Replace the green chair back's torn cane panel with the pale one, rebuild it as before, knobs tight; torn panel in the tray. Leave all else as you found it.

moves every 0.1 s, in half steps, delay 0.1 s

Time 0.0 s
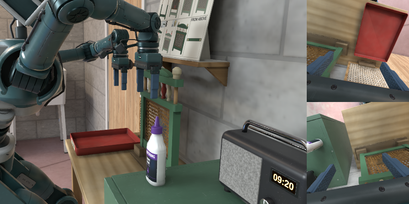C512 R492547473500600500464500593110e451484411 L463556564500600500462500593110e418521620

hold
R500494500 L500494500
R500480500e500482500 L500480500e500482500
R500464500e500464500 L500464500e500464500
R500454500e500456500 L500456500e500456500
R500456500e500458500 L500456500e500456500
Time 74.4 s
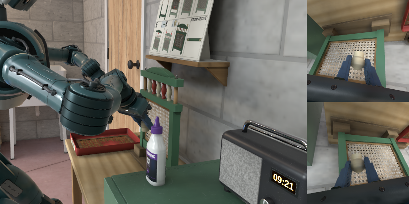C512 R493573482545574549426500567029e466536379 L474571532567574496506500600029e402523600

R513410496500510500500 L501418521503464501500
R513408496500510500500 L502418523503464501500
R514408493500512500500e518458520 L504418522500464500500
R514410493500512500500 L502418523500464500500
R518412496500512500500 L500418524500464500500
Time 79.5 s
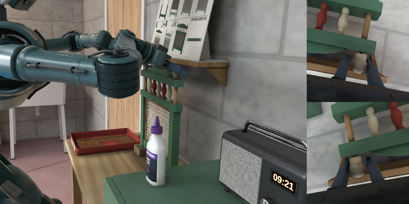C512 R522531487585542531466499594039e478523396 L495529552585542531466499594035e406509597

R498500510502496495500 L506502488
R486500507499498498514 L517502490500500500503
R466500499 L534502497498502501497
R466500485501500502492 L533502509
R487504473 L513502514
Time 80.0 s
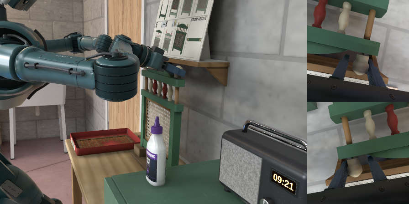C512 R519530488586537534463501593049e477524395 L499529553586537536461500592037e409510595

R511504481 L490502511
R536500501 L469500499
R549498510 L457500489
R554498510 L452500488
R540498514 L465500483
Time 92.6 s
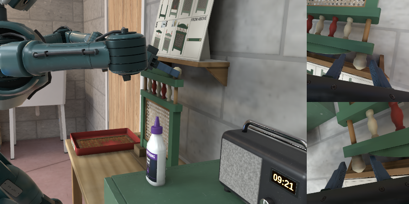C512 R515530484590542507492500600057e481512408 L488529549590543507492500600057e392503603

R420496485496484529500 L419496488498482528500
R430494485494490534505 L430496487496490533505
R446494488495494531500 L446496488495494531500
R459496493495496522500 L460496490496494524500
R478498495497498512500 L478498495
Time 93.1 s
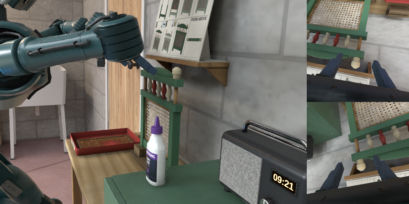C512 R496529481575564515480500598070e478504402 L470527545575564515480501598070e390495602

L493500499500500504500
hold
hold
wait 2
R500502500
hold
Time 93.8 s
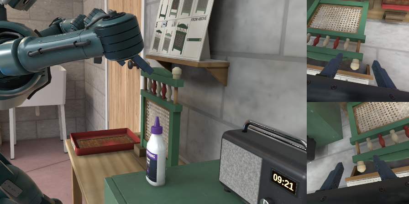C512 R494529480573567515480500598070e478503402 L468527545573567515480500598070e390494601

hold
hold
hold
hold
hold
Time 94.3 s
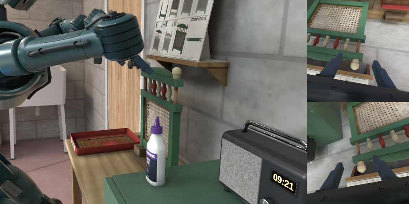C512 R494529480573567515480500598070e478503402 L468527545573567515480500598070e390494601

hold
hold
hold
hold
hold
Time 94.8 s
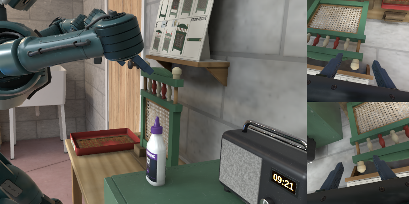C512 R494529480573567515480500598070e478503402 L468527545573567515480500598070e390494601

done
